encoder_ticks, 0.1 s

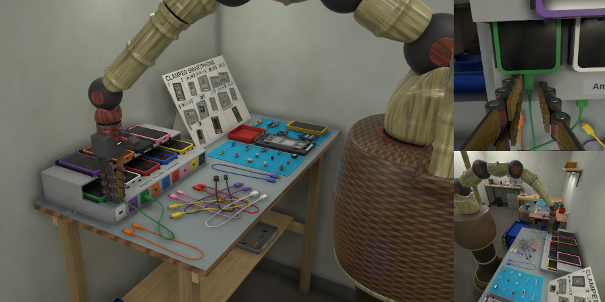R joints -17 58 20 58 0 44 18, 740 223 71, 0 0 -100, -1 -100 0, 21. Torso joints 417. Base. Camera -39 994 662, 45 -80 -40, -87 -50 1
1850,2712,2271,2704,2048,2550,2250,21,417,0,0,2048

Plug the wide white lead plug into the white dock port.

1850,2709,2271,2706,2048,2551,2249,21,417,0,0,2048
